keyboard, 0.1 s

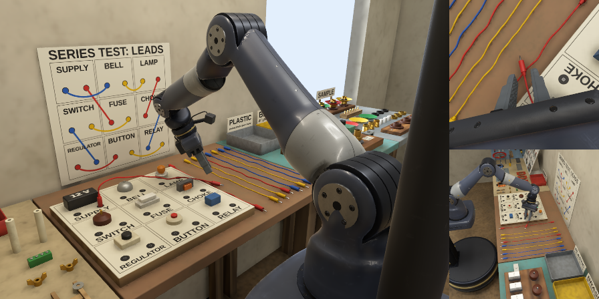R -52 400 936, 45 89 6, 14 0 -99, 24. Base. Camera 467, 0 34 94, 100 0 0

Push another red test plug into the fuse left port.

> d6 f11 w3 q1 l1
